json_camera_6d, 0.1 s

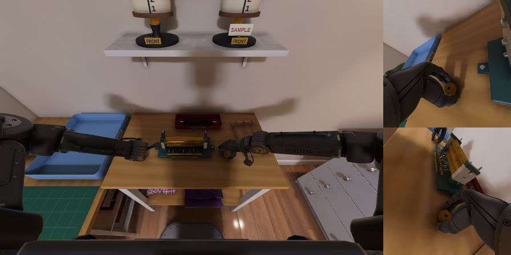R 172 138 639, 0 66 75, -82 -43 38, 33, tips 13 17 105, 20 63 106, 5 62 105, -8 34 56, -18 33 50. L -249 136 639, 0 66 76, 66 57 -49, 34, tips 13 -16 104, 20 -63 105, 5 -62 105, -8 -34 56, -18 -33 50. Base. Head 0 49. Camera 586, 0 -66 -75
{"right": {"position": [0.172, 0.138, 0.639], "rotation": [-0.572, 0.619, -0.539, -0.820, -0.429, 0.378], "gripper": 0.033, "thumb": [0.013, 0.017, 0.105], "index": [0.020, 0.063, 0.106], "middle": [0.005, 0.062, 0.105], "ring": [-0.008, 0.034, 0.056], "little": [-0.018, 0.033, 0.050]}, "left": {"position": [-0.249, 0.136, 0.639], "rotation": [0.752, -0.498, 0.432, 0.659, 0.568, -0.493], "gripper": 0.034, "thumb": [0.013, -0.016, 0.104], "index": [0.020, -0.063, 0.105], "middle": [0.005, -0.062, 0.105], "ring": [-0.008, -0.034, 0.056], "little": [-0.018, -0.033, 0.050]}, "base": [0.000, 0.000, 0.000], "head": [0.002, 0.852]}

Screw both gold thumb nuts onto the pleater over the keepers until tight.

{"right": {"position": [0.172, 0.138, 0.639], "rotation": [-0.572, 0.619, -0.539, -0.820, -0.429, 0.378], "gripper": 0.021, "thumb": [0.013, 0.023, 0.105], "index": [0.020, 0.057, 0.106], "middle": [0.005, 0.058, 0.105], "ring": [-0.008, 0.034, 0.055], "little": [-0.018, 0.032, 0.050]}, "left": {"position": [-0.249, 0.136, 0.639], "rotation": [0.752, -0.498, 0.432, 0.659, 0.568, -0.493], "gripper": 0.024, "thumb": [0.013, -0.021, 0.104], "index": [0.020, -0.058, 0.105], "middle": [0.005, -0.057, 0.105], "ring": [-0.008, -0.034, 0.056], "little": [-0.018, -0.033, 0.050]}, "base": [0.000, 0.000, 0.000], "head": [0.004, 0.851]}
